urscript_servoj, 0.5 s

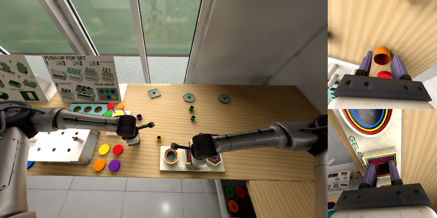R joints 92 36 -116 133 74 -71 5, 339 -125 58, 0 0 -100, 100 8 0, 31. L joints 89 44 -114 123 75 -70 12, 399 176 37, 0 0 -100, -94 -33 0, 48. Torso joints 311. Base. Camera 229 7 626, 54 5 -84, 10 -100 0
servoj([1.6033, 0.6249, -2.0238, 2.3197, 1.2843, -1.2385, 0.0904]) # right
rq_move(170) # right
servoj([1.5464, 0.7636, -1.9890, 2.1550, 1.3017, -1.2214, 0.2058]) # left
rq_move(125) # left
set_torso([0.311])
set_base([0.000, 0.000, 0.0000])

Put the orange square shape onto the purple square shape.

servoj([1.6031, 0.6245, -2.0247, 2.3185, 1.2836, -1.2375, 0.0814]) # right
rq_move(159) # right
servoj([1.5465, 0.7633, -1.9903, 2.1540, 1.3010, -1.2199, 0.2059]) # left
rq_move(133) # left
set_base([0.000, 0.000, 0.0002])
